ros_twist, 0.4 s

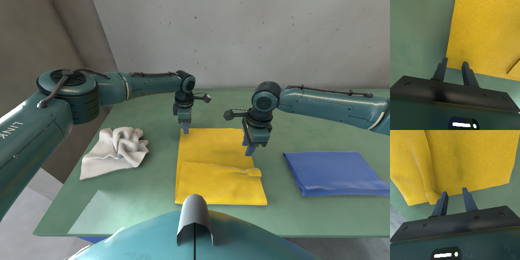R 442 -183 863, 0 -1 -100, 100 -1 0, 35. L 573 36 835, 0 0 -100, -100 0 0, 35. Base. Head 0 45. Camera 110 0 1285, 71 0 -71, 0 -100 0

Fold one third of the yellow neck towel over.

right_twist: {linear: {x: -0.080, y: -0.015, z: -0.003}, angular: {x: 0.00, y: 0.00, z: 0.00}}
right_gripper: {position: 0.044}
left_twist: {linear: {x: 0.000, y: 0.000, z: 0.000}, angular: {x: 0.00, y: 0.00, z: 0.00}}
left_gripper: {position: 0.035}
cmd_vel: {linear: {x: 0.000, y: 0.000}, angular: {z: 0.000}}
head: {pan: 0.00, tilt: 0.00}
